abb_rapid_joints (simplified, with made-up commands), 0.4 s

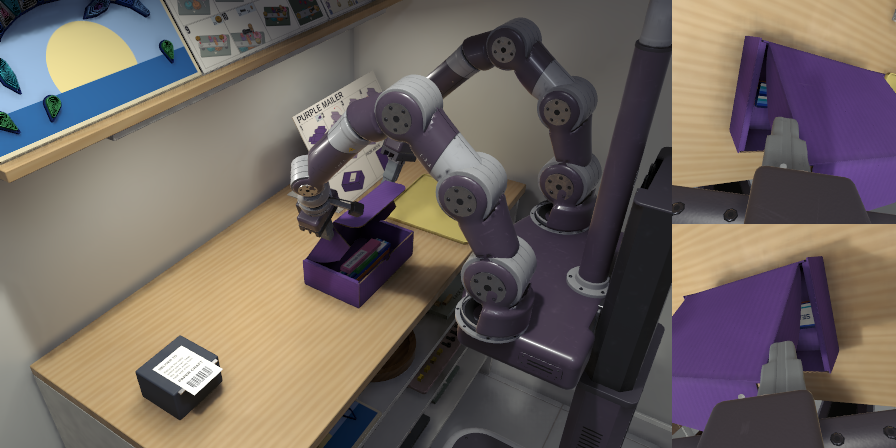R joints 4 13 28 95 38 43 -26, 469 -127 186, 15 41 -90, -8 -90 -42, 0. L joints 4 24 10 105 40 41 -29, 476 122 183, 14 -41 -90, 5 -90 42, 0. Torso joints 722. Base. Camera -198 1006 962, 49 -67 -56, -82 -57 -3
T_ROB_R: MoveAbsJ [4.4,12.6,28.1,95.5,37.9,42.8,-25.9], v10, fine, tool0;
T_ROB_R: g_MoveTo 0.0;
T_ROB_L: MoveAbsJ [3.7,23.6,10.0,104.8,39.6,41.3,-29.1], v10, fine, tool0;
T_ROB_L: g_MoveTo 0.0;
Set_torso [721.7];
Set_base [0.0,0.0,0.0];

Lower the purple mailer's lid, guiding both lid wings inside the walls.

T_ROB_R: MoveAbsJ [4.4,13.1,34.5,99.1,43.3,38.4,-34.2], v200, fine, tool0;
T_ROB_L: MoveAbsJ [3.8,24.9,15.2,109.5,45.9,36.7,-38.6], v200, fine, tool0;
Set_base [0.1,-0.1,0.0];
